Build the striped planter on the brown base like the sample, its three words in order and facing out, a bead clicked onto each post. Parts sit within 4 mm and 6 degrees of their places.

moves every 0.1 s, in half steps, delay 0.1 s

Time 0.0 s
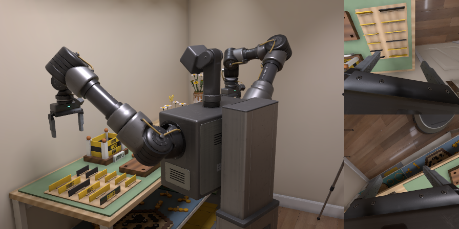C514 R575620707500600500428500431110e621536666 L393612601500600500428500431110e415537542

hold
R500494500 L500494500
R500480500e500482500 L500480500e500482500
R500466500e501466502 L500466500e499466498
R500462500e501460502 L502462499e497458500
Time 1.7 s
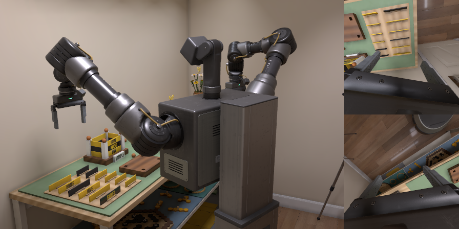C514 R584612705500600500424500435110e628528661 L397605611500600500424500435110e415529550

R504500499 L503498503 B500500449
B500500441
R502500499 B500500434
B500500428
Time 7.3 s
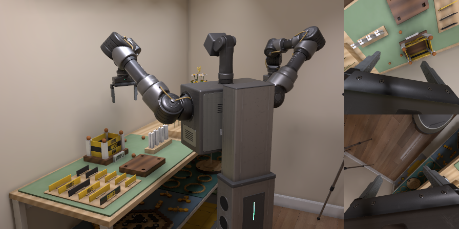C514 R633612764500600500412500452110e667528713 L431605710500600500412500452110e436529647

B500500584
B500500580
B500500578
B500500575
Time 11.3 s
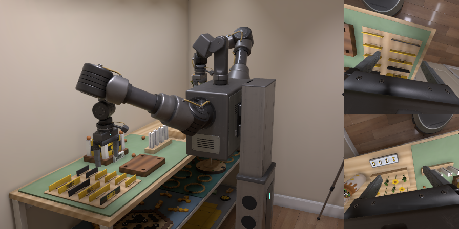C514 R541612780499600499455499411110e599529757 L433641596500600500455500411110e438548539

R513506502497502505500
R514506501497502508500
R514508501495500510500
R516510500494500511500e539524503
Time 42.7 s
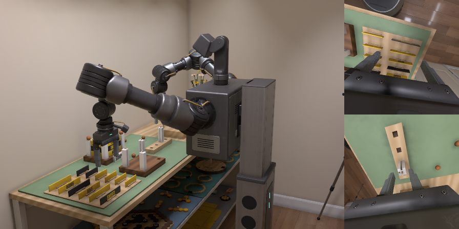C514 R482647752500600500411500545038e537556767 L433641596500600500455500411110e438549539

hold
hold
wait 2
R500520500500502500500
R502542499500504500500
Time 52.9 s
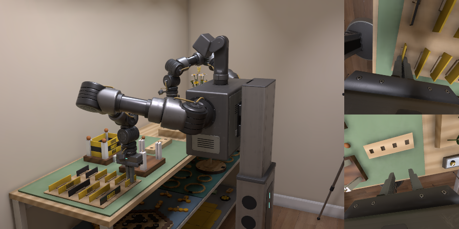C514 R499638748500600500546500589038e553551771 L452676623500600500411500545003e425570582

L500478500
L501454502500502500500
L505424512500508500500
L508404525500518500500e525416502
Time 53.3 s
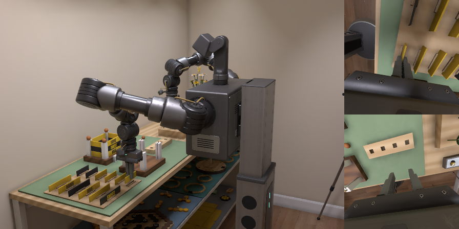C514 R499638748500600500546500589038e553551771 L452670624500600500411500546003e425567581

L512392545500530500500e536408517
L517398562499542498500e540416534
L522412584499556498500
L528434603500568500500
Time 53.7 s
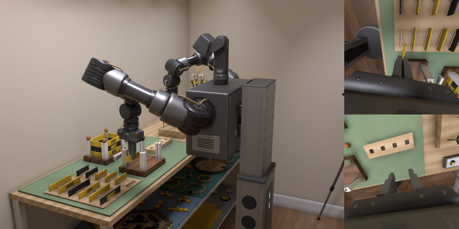C514 R499638747500600500546500589038e552551771 L455646637500600500430500571003e434546587

L531466613500576500500
L532488623500584500500e546490611
L533500624500584500500e553498613
L533502624503584500500e557502609
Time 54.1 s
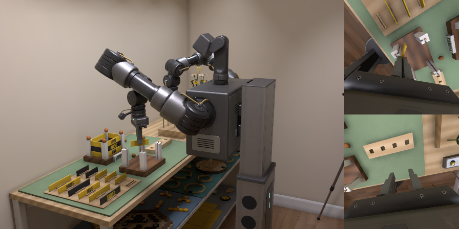C514 R499638748500600500546500589038e553551771 L462642662500600499480501598003e444543610

L531502616503578500500e558504595
L527500601503570500500
L522500584501558502500
L517502565501546502500
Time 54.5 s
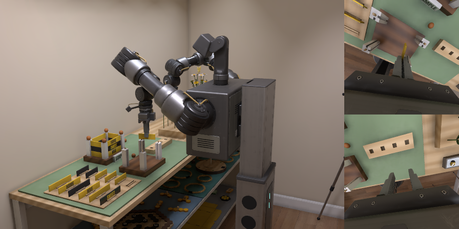C514 R499638748500600500546500589038e553551771 L468642683500600499531501595003e456544628

L511512543502530499500
L505520527502518499500
L502516511
L500506503500504500500
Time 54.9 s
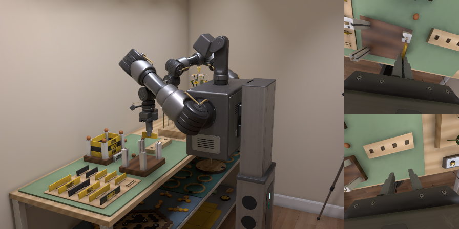C514 R499638748500600500546500589038e553551771 L470645690500600500545500589003e460547634

hold
hold
hold
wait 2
L500502500501498502500
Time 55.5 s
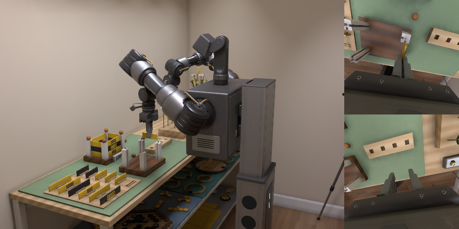C514 R499638748500600500546500589038e553551771 L470645690500600500546500589003e460547634

L498506501
L500512500
L500520500
L500524500
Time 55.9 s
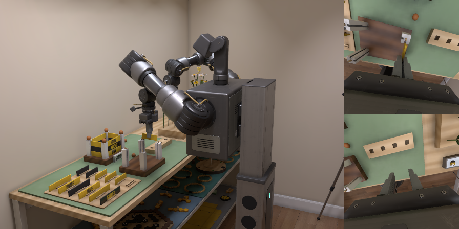C514 R499638748500600500546500589038e553551771 L470648690500600500545500589003e460548635

L500528500
L499546498
L499562498
L500574500e481562514
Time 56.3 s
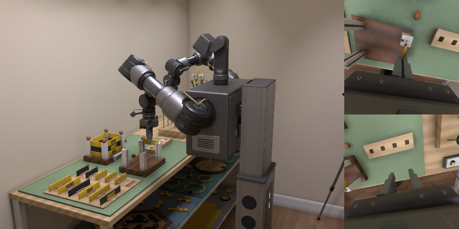C514 R499638748500600500546500589038e553551771 L469657690500600500545500589003e458555637

L500576500e481568514
L500562500e484558509
L500542500e485550505
L502520499
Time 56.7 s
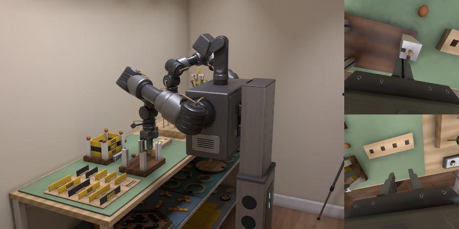C514 R499638748500600500546500589038e553551771 L469669690500600500545500589003e455565639

hold
hold
L500500500500500500518
hold
hold
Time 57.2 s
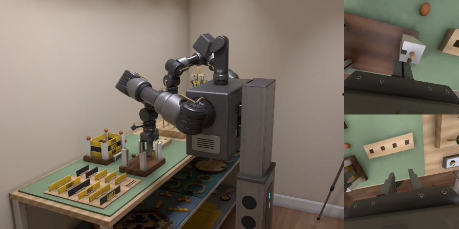C514 R499638748500600500546500589038e553551771 L469671690500600500545500589003e454569639

hold
hold
hold
L499496498
L499476498500498500500
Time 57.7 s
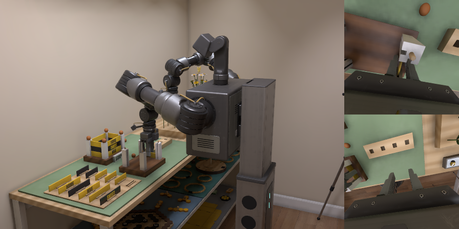C514 R499638748500600500546500589038e553551771 L469671690500600500545500589021e454569639

L497450497
L487418491500490500500
L473398481500482500500
L453406470500468500500
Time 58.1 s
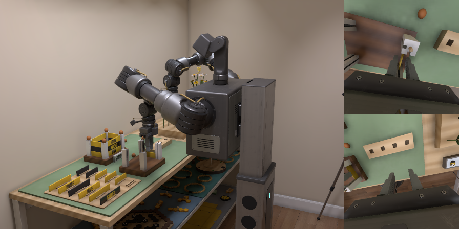C514 R499638748500600500546500589038e553551771 L467658689500600500541500591021e453558634

L435430458500456500500
L412462447500442500500
L396486434500430500500e447498427
L386500427499424498500e447508424
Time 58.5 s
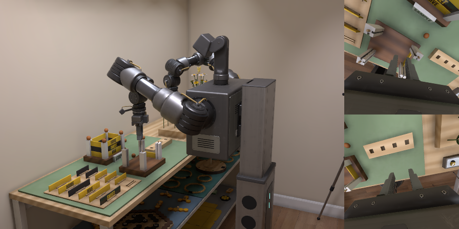C514 R499638748500600500546500589038e553551771 L452645680499600501507500600021e444554620

L381504423500420500500e449514423
L382518425500420500500e452528426
L383532426500422500500e456540437
L386554429498424501500e461552446
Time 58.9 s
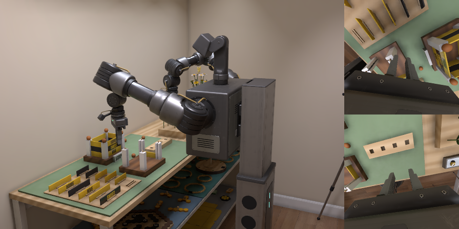C514 R499638747500600500546500589038e553551771 L428648664500600500451500587021e433559604

L397568436498430501500e468558459
L416574446500442500500e474560470
L432570458500454500500
L455554473501470502500
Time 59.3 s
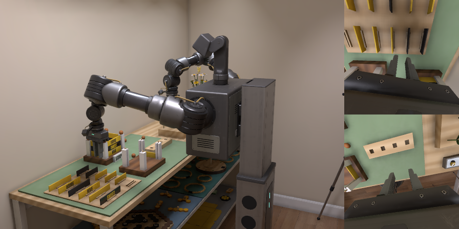C514 R499638748500600500546500589038e553551771 L408662651501600500417501555021e428571597

L473534484500482503500
L488516492
L497504497500498500500
hold
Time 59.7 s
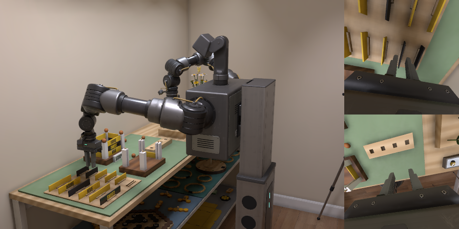C514 R499638748500600500546500589038e553551771 L402668648500600500411500545021e427575596

hold
hold
L503512503
L504524505
L503532503
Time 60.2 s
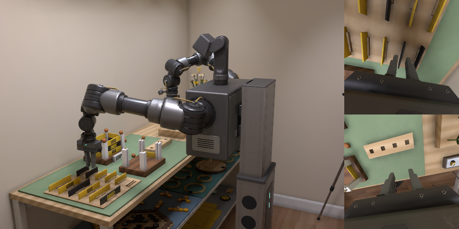C514 R499638748500600500546500589038e553551771 L403670648500600500411500545021e427577597

L500532500
L500526500
L500514500
L500506500
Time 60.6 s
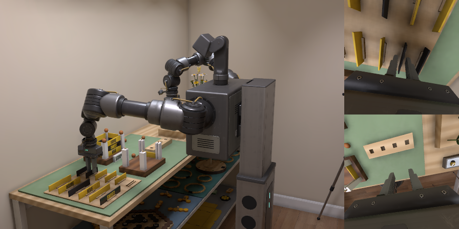C514 R499638748500600500546500589038e553551771 L403676648500600500411500545021e426580598

hold
hold
L500498500500500500479
hold
hold
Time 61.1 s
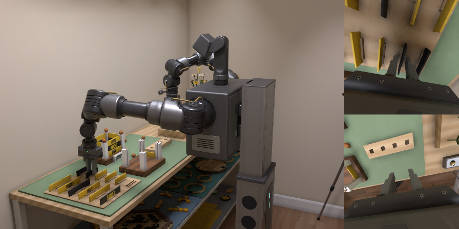C514 R499638748500600500546500589038e553551771 L403676648500600500411500545020e426580598

hold
hold
hold
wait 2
L503484500
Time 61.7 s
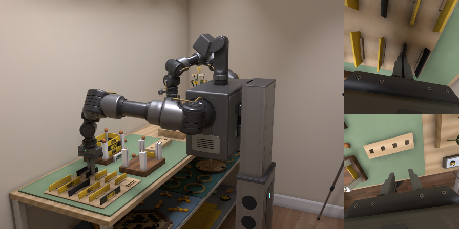C514 R499638748500600500546500589038e553551771 L403676648500600500411500545003e426580598

L504464502500502500500
L514434507500508500500
L527414516500518500500
L547404530500532500500e518428511
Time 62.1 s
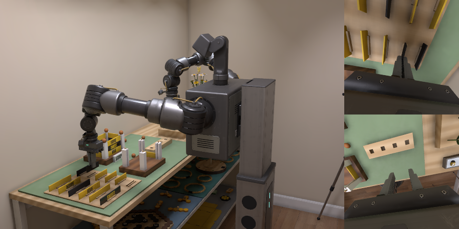C514 R499638748500600500546500589038e553551771 L406664650500600500414500550003e427572597

L566404543500546500500e527420522
L587408555500558500500
L603416564499568498500
L615438569499578498500
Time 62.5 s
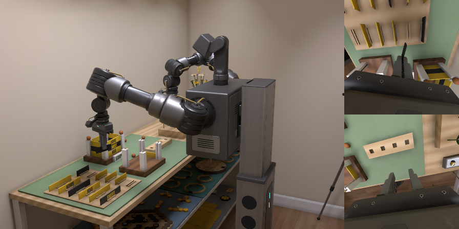C514 R499638748500600500546500589038e553551771 L420647659499600500435499576003e432560600

L619466574500582500500
L617488574500580500500
L617496574500578500500e553480576
L614500571500576497500e557482575
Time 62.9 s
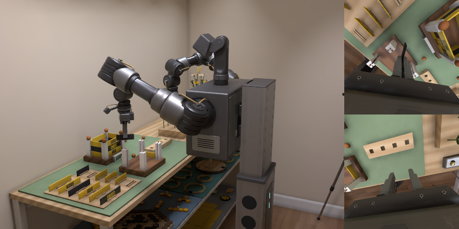C514 R499638748500600500546500589038e553551771 L447640676499600500495500600003e444550618

L603502564502570499500
L585504553502558499500
L567508540500544500500
L542518527500530500500
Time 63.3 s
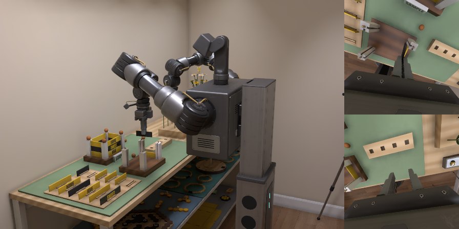C514 R499638748500600500546500589038e553551771 L466641688500600500537500593003e455549630

L526526517502518499500
L512520508502508499500
L503508500
hold
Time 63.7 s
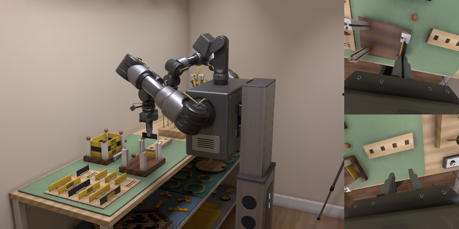C514 R499638748500600500546500589038e553551771 L470645690500600500545500589003e456551633

L500500497500500500500
hold
L500500500
hold
hold
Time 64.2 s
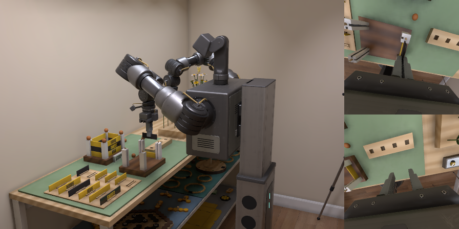C514 R499638748500600500546500589038e553551771 L470645690500600500545500589003e456551633

L500508500
L500518500
L500522500
L500522500
L500530500
